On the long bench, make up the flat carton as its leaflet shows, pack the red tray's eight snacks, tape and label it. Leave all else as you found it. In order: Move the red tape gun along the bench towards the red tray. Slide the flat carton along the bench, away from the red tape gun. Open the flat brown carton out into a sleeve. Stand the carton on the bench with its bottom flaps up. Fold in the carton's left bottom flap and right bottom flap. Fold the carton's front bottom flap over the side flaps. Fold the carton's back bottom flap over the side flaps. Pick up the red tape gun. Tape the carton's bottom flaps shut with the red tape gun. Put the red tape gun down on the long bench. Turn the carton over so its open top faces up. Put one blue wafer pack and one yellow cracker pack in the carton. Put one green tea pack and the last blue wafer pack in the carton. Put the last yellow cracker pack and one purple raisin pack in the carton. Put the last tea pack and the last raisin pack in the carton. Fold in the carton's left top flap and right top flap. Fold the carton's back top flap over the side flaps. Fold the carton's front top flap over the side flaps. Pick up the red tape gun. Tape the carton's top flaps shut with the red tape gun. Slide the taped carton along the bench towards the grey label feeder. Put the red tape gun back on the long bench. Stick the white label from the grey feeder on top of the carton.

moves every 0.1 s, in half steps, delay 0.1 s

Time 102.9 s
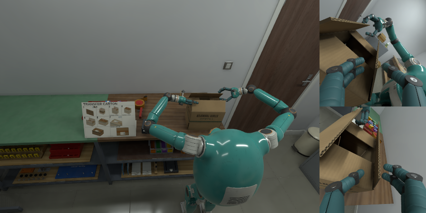C541 R640718535420552529487438577041t500472645i512532646m488528646e735700463 L580719510598522499514435425040t500530645i512473646m488473646e491724445

R503498503494500500500i500498500 L497498497506500500500
R510492503492502501500 L491496495510502498500
R528484498493502502500 L474494496507502498500
R552478489496500499500 L454492498506502500500e492504488
R575470486497498492500 L443486496509504505500e490502487
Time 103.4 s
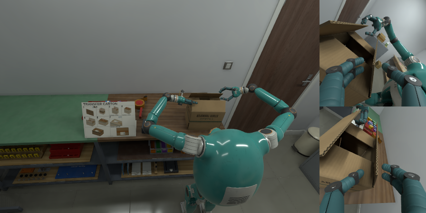C541 R643717536420553527488441580040t500471645i512528647m488528646e736700462 L577718509598521500513438422040t500529645i512472646m488472646e490724443

R589468489497494482500 L444480489515506513500e488486487
R587474500496486468500 L467470480524508521500
R579486510495480454500 L494466474532510527500
R571494516494478445500 L509466471535512530500
R569494517494478442500 L516462469536512531500
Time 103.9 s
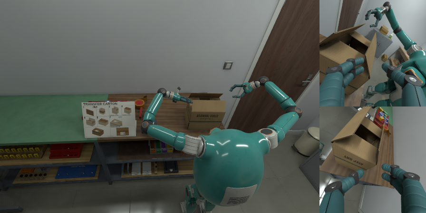C541 R665710534432571518468449580040t500471645i512528647m488528646e737692460 L567712505593535499516456411040t500529645i512472646m488472646e487718440

R568494516494480445500e449458544 L517464467536512531500
R568494516494480445500 L516464466535512530500
R565496516494480445500 L515468470532512527500
R561496515495480448500 L512474476526510522500
R552498513497482455500e463468518 L506486487514504512500
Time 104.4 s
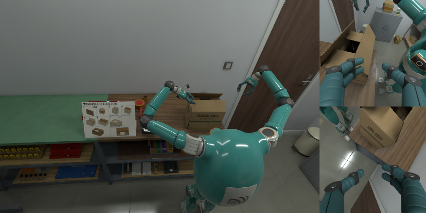C541 R686708538474596504434479572040t500471645i512528647m488528646e723683471 L571702496580560506512493401040t500529645i512472646m488472646e486705441

R541498511497488463500e472470508 L501496496505500504500
R522498505500494479500e485482505
R506498502
R502502501 L502500501
hold
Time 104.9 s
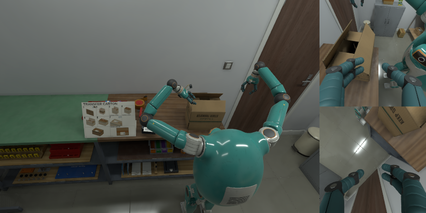C541 R695707539500600500425500566040t500471645i512528647m488528646e717677474 L572701494576564508511500401040t500529645i512472646m488472646e486703441

hold
B500503502
B501507506
B502512511
B503517515
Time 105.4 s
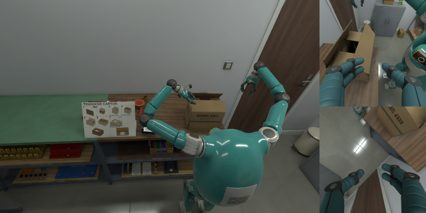C541 R694708540499600500424499565040t500471645i512528647m488528646e716677474 L570700494576564509511500401040t500529645i512472646m488472646e485703440

B503522518
B504525521
B504529525
B504532528
B505534529
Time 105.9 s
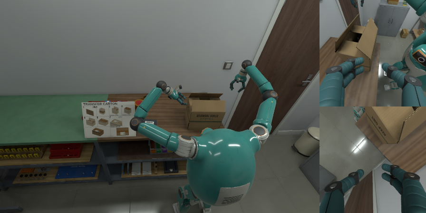C541 R670708546499600500420499559040t500471645i512528647m488528646e697677482 L550700491575564515519500402040t500529645i512472646m488472646e469703431

B505535530
B505536531
B505536531
B505535530
B505534529
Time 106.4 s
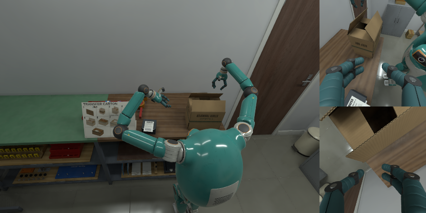C541 R632708551500600500413500550040t500471645i512528647m488528646e666677491 L520701482573564523530500405040t500529645i512472646m488472646e447703413

B504532528
B504529525
B504526523
L503500501 B503522519
B503518515
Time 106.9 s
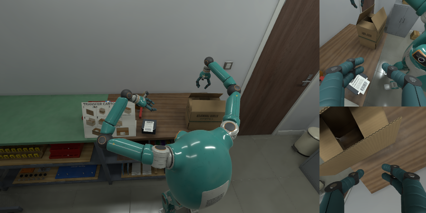C541 R598707552500600500409500540040t500471645i512528647m488528646e639677496 L494700472570564531540500408040t500529645i512472646m488472646e428703396

B502513512
B501508508
B501504503
B502503503
B506507508
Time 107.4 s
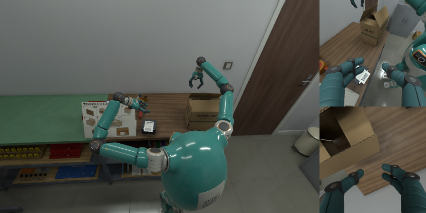C541 R586707552500600500407500537040t500471645i512528647m488528646e629677497 L485701468569564533544500410040t500529645i512472646m488472646e422703389

B510513514
R492500502499498498500 B514519520
R493500499 B518524525
B521529530
B523532533
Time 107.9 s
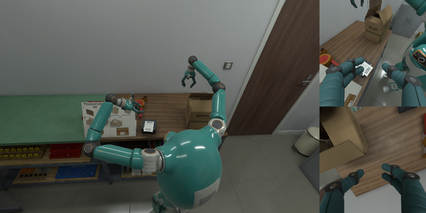C541 R566708555500600500405500530040t500471645i512528647m488528646e612677503 L471701465567564538549500413040t500529645i512472646m488472646e413703383

B525534536
B526535537
R498500501 B526536538
B525536538
B525534537
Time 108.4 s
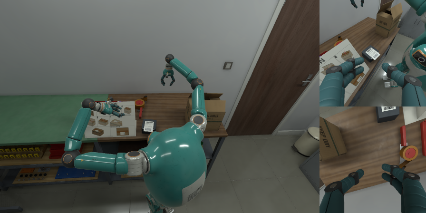C541 R520708558500600500401500517040t500471645i512528647m488528646e573677513 L438701456561564546561500420040t500529645i512472646m488472646e392703366

B523532534
B521529530
B518525526
B515520522
B512515517
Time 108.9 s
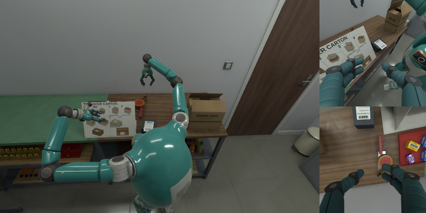C541 R478708555500600500400500504040t500471645i512528647m488528646e536677517 L409701443555564554570500429040t500529645i512472646m488472646e376703348

B508509510
B503504504
hold
hold
hold
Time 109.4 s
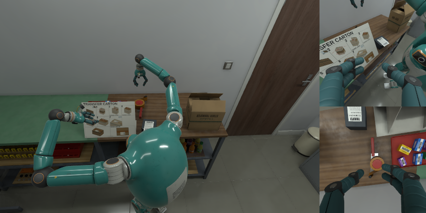C541 R467708553500600500400500501040t500471645i512528647m488528646e526677517 L402701439553564556572500431040t500529645i512472646m488472646e371703343

hold
hold
hold
hold
R500528498t500496500i500503500m500503500e512502502
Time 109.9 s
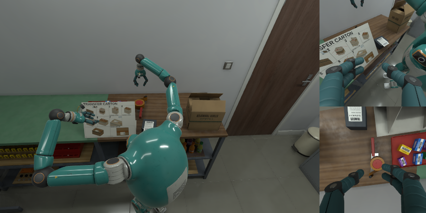C541 R467708553500600500400500501040t500471645i512528647m488528646e526677517 L402701439553564556572500431040t500529645i512472646m488472646e371703343

R497562496t500490500i500510500m500510500e523512506
R497586496e526528510
R497598496e524538510
R497602496t500497500e520540511
R497600496i500501500e516538510
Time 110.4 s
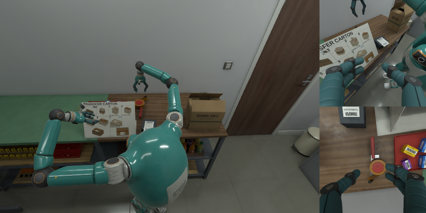C541 R467725552500600500400500501058t500462645i512537647m488537646e531682519 L402700439553564556572500431040t500529645i512472646m488472646e372703343

R497588496
R497572496
R499560496
R500546498
R500524500
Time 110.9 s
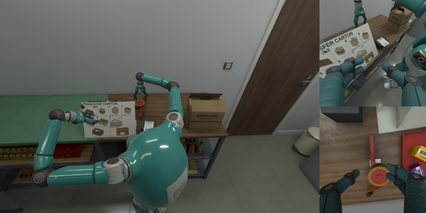C541 R466748551500600500400500500060t500461646i512538647m488538646e534692521 L402700439553564556572500431040t500529645i512472646m488472646e371703343

hold
R500500500
hold
hold
Re500520502
Re501536504
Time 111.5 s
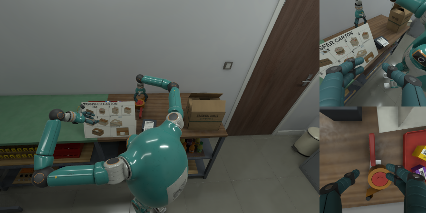C541 R466751551500600500400500500060t500461646i512538647m488538646e534693521 L402701439553564556572500431040t500529645i512472646m488472646e371703343

Re499540504
Re498540502
Re496538501
Re494540499
Re492540499
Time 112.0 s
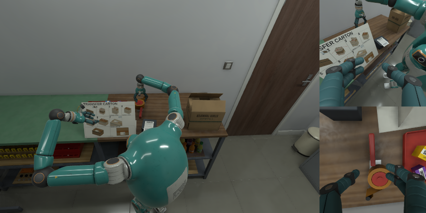C541 R466751551500600500400500500060t500461646i512538647m488538646e534703522 L402700439553564556572500431040t500529645i512472646m488472646e371703343

Re490540500
Re488542498
Re487542496
Re485540494
hold
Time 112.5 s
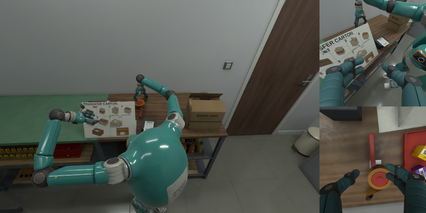C541 R466751551500600500400500501060t500461646i512538647m488538646e531715521 L402701439553564556572500431040t500529645i512472646m488472646e371703343

R500500502
hold
hold
R500522498t500503500i500497500m500498500
R500546498i500498500e514510498
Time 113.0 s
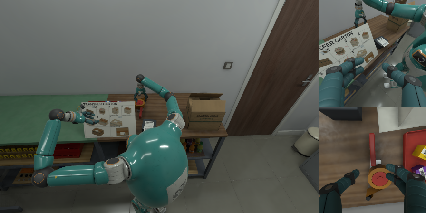C541 R466751552500600500400500501060t500461646i512538647m488538646e530717521 L402701439553564556572500431040t500529645i512472646m488472646e371703343

R500566498t500510498i500492499m500492499e520506499
R500574498502502502500t500503500i500498500m500498500e518512497
R499578496t500509498i500492499m500493499e512526496
R500574498500500500500t500497501i500501501m500501501
R500566500
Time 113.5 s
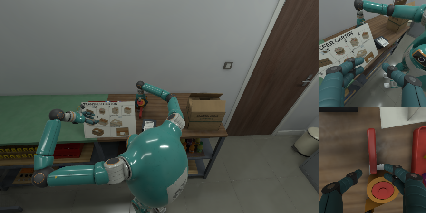C541 R466768551500600501400500501047t500468645i512532646m488533646e534721520 L402700439553564556572500431040t500529645i512472646m488472646e372703343

R500550500i500503500
R500538500i500502500
R500528500
R500514500
hold
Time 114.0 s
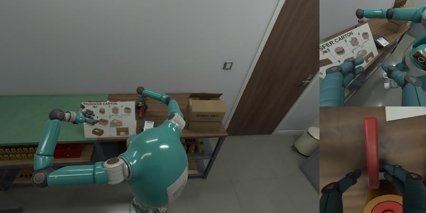C541 R466782551500600500400500501052t500465646i512534647m488534647e533728519 L402701439553564556572500431040t500529645i512472646m488472646e371703343

hold
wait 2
Rt500504500i500495500m500496500
Rt500505500m500495500
Rt500505500i500495500m500495500
Rt500505500i500494500m500495500
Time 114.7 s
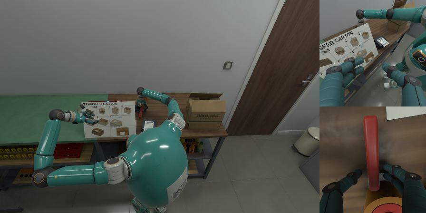C541 R466782551500600500400500501046t500468646i512531647m488531647e534728519 L402701439553564556572500431040t500529645i512472646m488472646e371703343

Rt500505500i500494500m500494500
Rt500505500i500494500m500494500
Rt500505500i500494500m500494500
Rt500505500i500494500m500494500
Rt500505500i500494500m500494500
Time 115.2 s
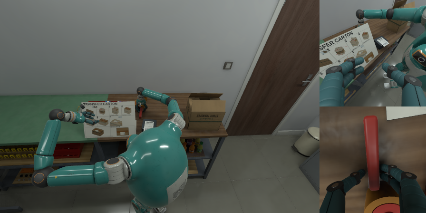C541 R466782551500600500400500501031t500475646i512523647m488523647e534728519 L402701439553564556572500431040t500529645i512472646m488472646e371703343

Rt500505500i500494500m500494500
Rt500505500i500500499m500494500
Rt500505500m500497500
Rt500511496i500491497m500491497
Rt500521490i500481494m500482492
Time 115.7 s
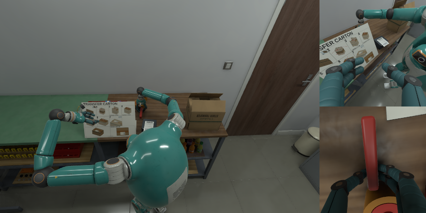C541 R466782551500600500400500501019t500482646i512518646m488517648e534728519 L402701439553564556572500431040t500529645i512472646m488472646e371703343

Rt500529484i500475490m500475488
Ri500477490
Rt500529484i500477490m500475489
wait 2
R498492500496500501500
R496484501492502501500
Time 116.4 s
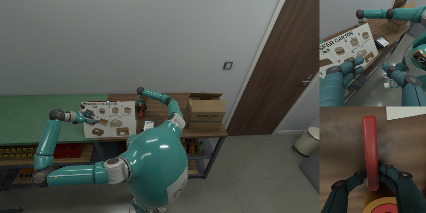C541 R466782551500600500400500501016t500483645i512516646m488516647e534728519 L402701439553564556572500431040t500529645i512472646m488472646e371703343

R494478501490504500500
R492478501488506500500
R492478499488508502500
R490478500490510502500t500527486i500475489m500474487
R490478500490512502500
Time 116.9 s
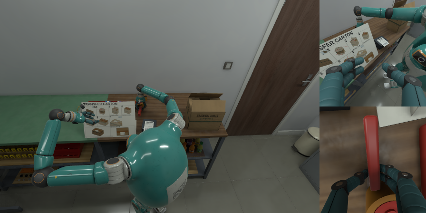C541 R464777551499599489400500507016t500485644i512517647m488517648e530726519 L402701439553564556572500431040t500529645i512472646m488472646e371703343

R488478500490514502500
R488478502490516502500
R486480500490518504500
R484480501490520504500
R486480500490520502500
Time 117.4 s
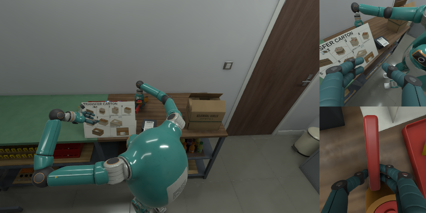C541 R461772551495598480402500522016t500484644i512517647m488517648e525724519 L402701439553564556572500431040t500529645i512472646m488472646e371703343

R484480499490522504500
R484480499491524506500
R486480500490526504500
R486480500490526504500
R486482500493526505500t500526487i500474488m500473486
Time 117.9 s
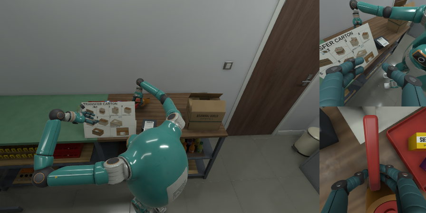C541 R456766550487595472410500543016t500484644i512517647m488517648e521722519 L402701439553564556572500431040t500529645i512472646m488472646e371703343

R488482500493528505500
R490480500491530508500
R490480500491532508500
R492482499493532507500
R494482499493532507500
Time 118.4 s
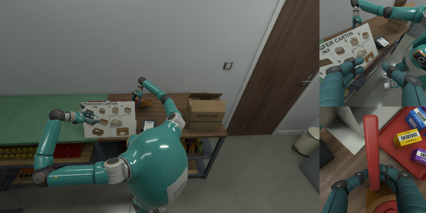C541 R452762550473591470425500566016t500484644i512517647m488517648e523723519 L402701439553564556572500431040t500529645i512472646m488472646e371703343

R498482498493532507500
R498482498493534509500
R500482500493534509500e540506500
R502482500495534509500
R502482500495534509500
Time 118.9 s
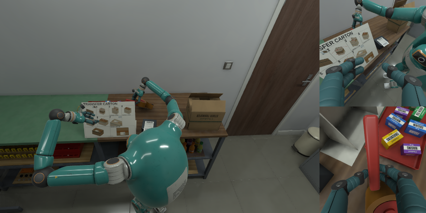C541 R451757550456586475450500587016t500484644i512517647m488517648e532726519 L402700439553564556572500431040t500529645i512472646m488472646e371703343

R502486498495534509500
R502484498497536509500
R502484498497536509500
R504484497498536511500
R504484497500534510500
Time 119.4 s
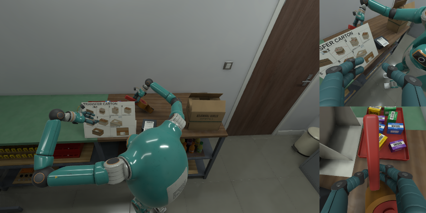C541 R451753550442581489482500598016t500484644i512517647m488517648e544729518 L402701439553564556572500431040t500529645i512472646m488472646e372703343

R502484498499534508500
R500486498500534510500
R502486498502536510500
R503486495501536508500t500525488m500472486
R501486496501534508500
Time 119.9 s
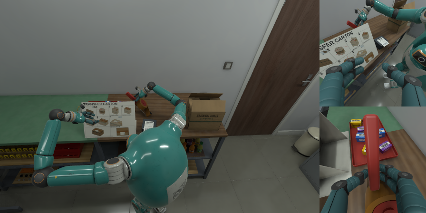C541 R451749550434574510515500599016t500484645i512517647m488517648e554731515 L402701439553564556572500431040t500529645i512472646m488472646e372703343

R500488498504534510500
R500488498504534510500
R501488496503534508500
R499488496503532508500
R499490496505532507500
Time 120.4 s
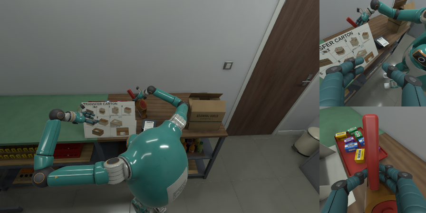C541 R451746550434567534546500589016t500484645i512516646m488516647e558733513 L402701439553564556572500431040t500529645i512472646m488472646e372703343

R500490498505530507500
R500490498505530507500
R500490498507530507500
R499486496507526505500
R500470498505516503500
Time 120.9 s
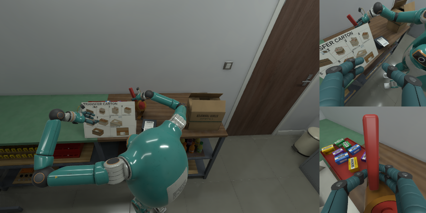C541 R451743549442559556569500572016t500483645i512516646m488516647e555738512 L402701439553564556572500431040t500529645i512472646m488472646e372703343

R500450498e488476514
R504430501e491460518
R509416505500500500500e491456518
R515404508499500504500e497454517
R522404511499500506500e504456514
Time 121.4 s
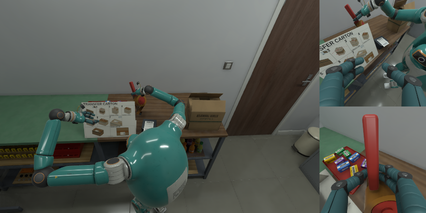C541 R452726550443557560573501569016t500483645i512516646m488516647e551732516 L402700439553564556572500431040t500529645i512472646m488472646e372703343

R531402517502500510500e515460508
R538402522502500514500e525464504
R543410526501500516500e528472499
R545412527501500518500e528476498
R547408529501500518500
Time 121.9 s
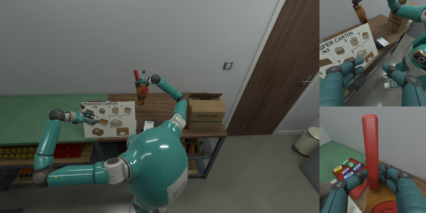C541 R462700556436548560572510569016t500483645i512516646m488516647e555722517 L402701439553564556572500431040t500529645i512472646m488472646e371703343

R549414529501502516500
R549412529503502518500
R547412527503500518500
R547412527501500518500
R547412527501502518500
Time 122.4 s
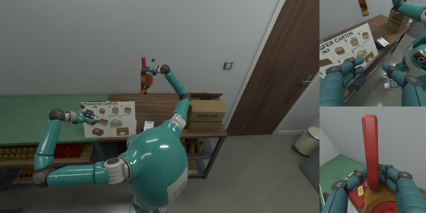C541 R475675564429536561569522569016t500483645i512516646m488516647e560716517 L402701439553564556572500431040t500529645i512472646m488472646e371703343

R545416527501502518500
R540422524503502516500
R534436521502500512500
R531444517500500512500
R524454512500502510500
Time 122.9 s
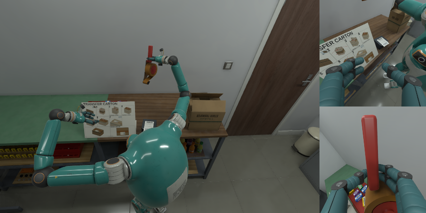C541 R486655571425524561566531569016t500483645i512516646m488516647e560708517 L402701439553564556572500431040t500529645i512472646m488472646e372703343

R518464509501502508500
R509480507
hold
hold
hold
hold
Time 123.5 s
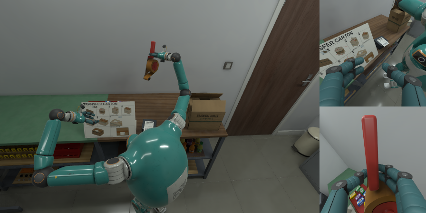C541 R489649573424520562565534568016t500483645i512516646m488516647e559705518 L402701439553564556572500431040t500529645i512472646m488472646e371703343

hold
R501498496
hold
hold
hold
R500494478500502502500 L498500523
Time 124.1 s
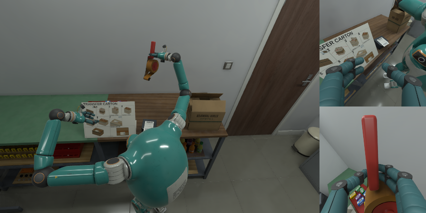C541 R490649573424520562565534568016t500483645i512516646m488516647e559705518 L402701439553564556572500431040t500529645i512472646m488472646e372703343

R503486455503504504500 L496500549
R504480435503504504500 L495500572
R503478420503504506500 L493498584
R504476410505506505500 L492498590
R505474404505508505500 L492498588
